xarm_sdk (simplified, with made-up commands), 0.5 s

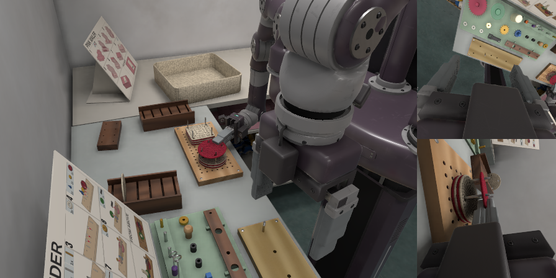R 162 -375 70, 94 32 -10, 10 3 100, 4. L 429 198 420, 0 0 -100, 0 -100 0, 94. Base. Camera 651 378 718, -42 -70 -58, -86 51 1
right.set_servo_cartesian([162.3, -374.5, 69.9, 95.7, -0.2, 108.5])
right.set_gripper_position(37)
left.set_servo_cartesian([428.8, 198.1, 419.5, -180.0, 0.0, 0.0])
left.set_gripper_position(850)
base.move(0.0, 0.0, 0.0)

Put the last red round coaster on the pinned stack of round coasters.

right.set_servo_cartesian([162.2, -373.6, 58.0, 99.2, 0.0, 108.5])
right.set_gripper_position(1)
left.set_servo_cartesian([428.7, 198.2, 419.5, -180.0, 0.0, 0.0])
